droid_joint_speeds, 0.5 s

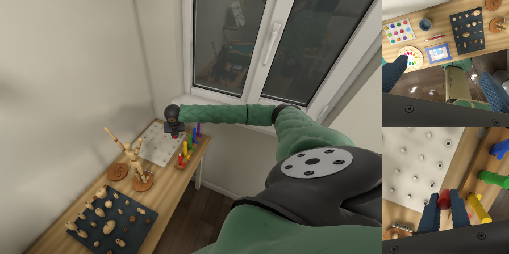R joints 42 58 -61 111 51 -82 75, 704 -363 957, 19 -9 -98, -46 -89 0, 16. L joints 145 61 -114 120 123 -99 56, 563 309 1551, 0 0 -100, 0 -100 0, 110. Torso joints 888. Base. Head -37 43. Camera 129 -49 1651, 58 -43 -69, -60 -80 0

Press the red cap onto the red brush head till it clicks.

[-0.11, 0.16, -0.04, 0.42, -0.07, -0.01, -0.01, 1.00, -0.01, 0.00, 0.00, -0.01, 0.00, 0.00, 0.00, 0.00, 0.000, 0.000, 0.000, 0.000, 0.00, 0.00]
